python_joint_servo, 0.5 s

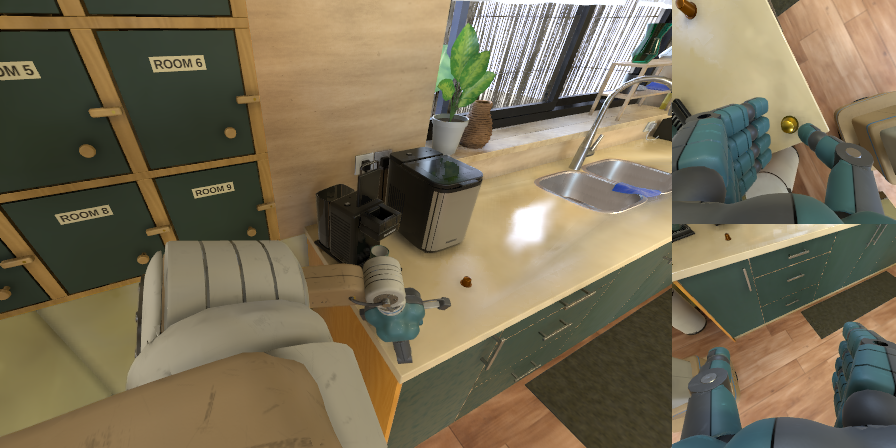R joints 33 36 74 76 -84 31, 650 -268 210, 32 66 -68, 90 -43 1, 156, tips 0 -96 181, 43 93 184, 14 93 184, -14 93 184, -43 93 184. L joints -20 48 128 -148 80 -91, 351 430 70, 36 11 -93, -34 -91 -24, 41, tips 0 35 180, 43 -32 183, 14 -32 183, -14 -32 183, -43 -32 183. Torso joints 683. Camera 48 84 700, 28 77 -57, 94 -35 0
right.servo_j([0.580, 0.628, 1.296, 1.322, -1.474, 0.536])
right.gripper.move(0.156)
right.move_thumb(0.000, -0.096, 0.181)
right.move_index(0.043, 0.093, 0.184)
right.move_middle(0.014, 0.093, 0.184)
right.move_ring(-0.014, 0.093, 0.184)
right.move_little(-0.043, 0.093, 0.184)
left.servo_j([-0.342, 0.830, 2.234, -2.586, 1.399, -1.585])
left.gripper.move(0.041)
left.move_thumb(0.000, 0.035, 0.180)
left.move_index(0.043, -0.032, 0.183)
left.move_middle(0.014, -0.032, 0.183)
left.move_ring(-0.014, -0.032, 0.183)
left.move_little(-0.043, -0.032, 0.183)
torso.move(0.683)

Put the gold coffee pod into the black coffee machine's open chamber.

left.servo_j([-0.323, 0.700, 2.147, -2.668, 1.378, -1.693])
left.gripper.move(0.037)
left.move_thumb(0.000, 0.031, 0.179)
left.move_index(0.043, -0.030, 0.183)
left.move_middle(0.014, -0.030, 0.183)
left.move_ring(-0.014, -0.030, 0.183)
left.move_little(-0.043, -0.030, 0.183)
